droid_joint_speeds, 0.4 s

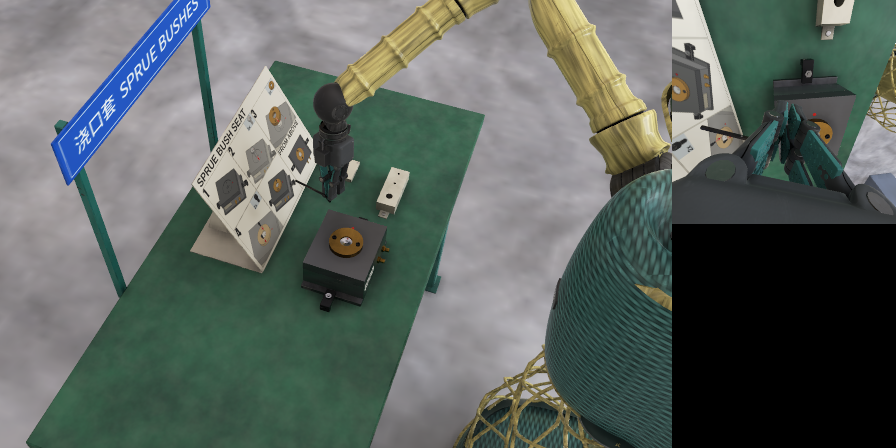R joints 129 37 36 104 -51 -55 -30, 723 -206 161, -8 18 -98, -92 36 14, 4. Torso joints 654. Camera 392 901 1477, 17 -60 -78, -95 -31 2

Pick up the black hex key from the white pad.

[-0.32, 0.02, 0.40, -0.20, 0.11, -0.43, -1.38, 1.00, 0.005]
